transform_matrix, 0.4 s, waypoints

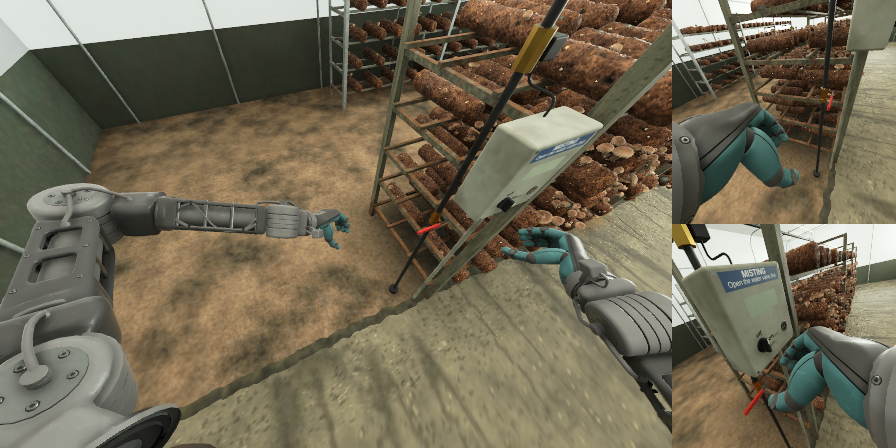R 678 -110 1056, 26 70 -67, 96 -26 10, 50, tips 15 14 124, 21 79 125, 4 79 125, -12 80 122. L 515 261 918, 16 -41 -90, -97 -24 -6, 47, tips 15 -16 124, 21 -77 125, 4 -78 125, -12 -78 122. Base. Camera 217 46 1487, 46 37 -81, 62 -78 0
right matrix: 0.102 0.960 0.259 0.678 0.665 -0.260 0.700 -0.110 0.740 0.101 -0.665 1.056; gripper: 0.050; thumb: 0.015 0.014 0.124; index: 0.021 0.079 0.125; middle: 0.004 0.079 0.125; ring: -0.012 0.080 0.122
left matrix: 0.189 -0.969 0.156 0.515 -0.880 -0.238 -0.410 0.261 0.435 -0.060 -0.898 0.918; gripper: 0.047; thumb: 0.015 -0.016 0.124; index: 0.021 -0.077 0.125; middle: 0.004 -0.078 0.125; ring: -0.012 -0.078 0.122
base: 0.000 0.000 0.000

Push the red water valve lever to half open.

right matrix: 0.089 0.935 0.342 0.704 0.470 -0.342 0.814 -0.140 0.878 0.088 -0.470 1.051; index: 0.021 0.080 0.126; middle: 0.004 0.080 0.125
left matrix: 0.225 -0.951 0.212 0.581 -0.806 -0.304 -0.508 0.211 0.547 -0.057 -0.835 0.859; gripper: 0.033; thumb: 0.015 -0.022 0.124; index: 0.021 -0.069 0.125; middle: 0.004 -0.070 0.125; ring: -0.012 -0.070 0.122
base: 0.000 0.000 -0.001
